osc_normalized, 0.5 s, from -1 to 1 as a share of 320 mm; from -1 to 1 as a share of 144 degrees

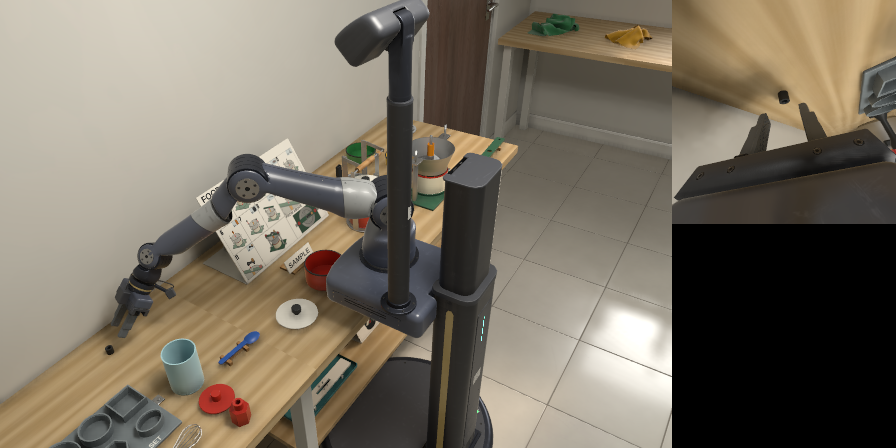R 567 546 66, 20 61 -77, -95 32 0, 44. Base. Camera -600 1089 1182, 49 -64 -59, -81 -58 -5

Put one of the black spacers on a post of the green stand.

[0.026, 0.085, -0.115, 0.000, 0.000, 0.000, 0.21, 0.000, 0.000, 0.000]
